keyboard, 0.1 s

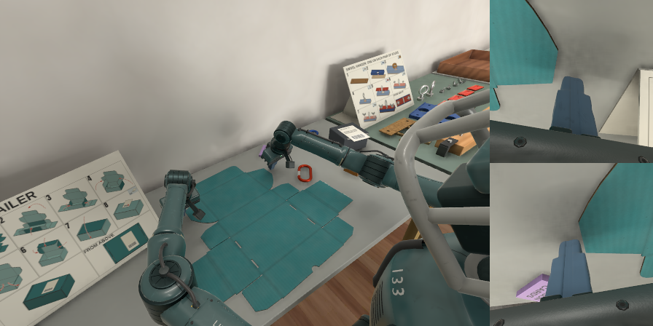R 49 606 800, -22 91 34, -81 3 -59, 0. L -272 601 570, -26 91 31, -81 -3 -59, 0. Base. Camera 633, -6 59 81, 100 10 0

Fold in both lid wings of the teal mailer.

R> f3 L> f2
